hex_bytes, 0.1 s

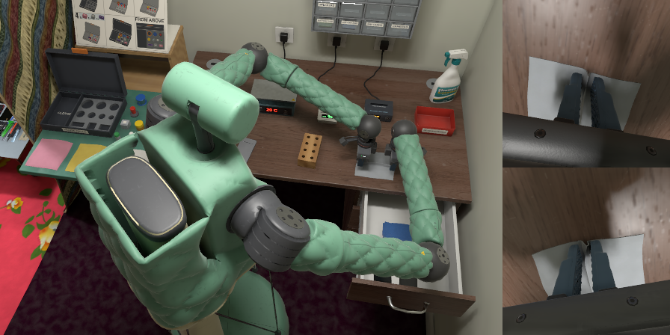R 487 1497 1076, 1 100 0, -21 0 -98, 12. L 365 1497 1102, 0 100 0, 21 0 98, 13. Base. Camera 1673, -4 81 59, 100 5 0

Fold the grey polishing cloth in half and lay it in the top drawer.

800800800800800800F15804805800800800800ED2800800800
